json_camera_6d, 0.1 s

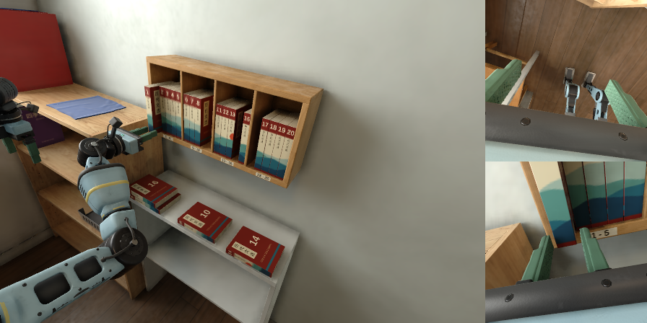R -340 -108 840, 49 -40 77, 86 35 -37, 36. L -729 -25 770, -12 85 52, 93 28 -25, 110. Base. Camera 685, 12 -85 -52
{"right": {"position": [-0.340, -0.108, 0.840], "rotation": [0.123, -0.846, -0.519, 0.862, 0.351, -0.367], "gripper": 0.036}, "left": {"position": [-0.729, -0.025, 0.770], "rotation": [0.362, -0.450, 0.817, 0.925, 0.282, -0.254], "gripper": 0.110}, "base": [0.000, 0.000, 0.000]}

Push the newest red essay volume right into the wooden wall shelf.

{"right": {"position": [-0.333, -0.109, 0.819], "rotation": [0.123, -0.846, -0.518, 0.860, 0.352, -0.369], "gripper": 0.036}, "left": {"position": [-0.729, -0.025, 0.770], "rotation": [0.361, -0.450, 0.817, 0.925, 0.282, -0.254], "gripper": 0.110}, "base": [0.000, 0.000, 0.000]}
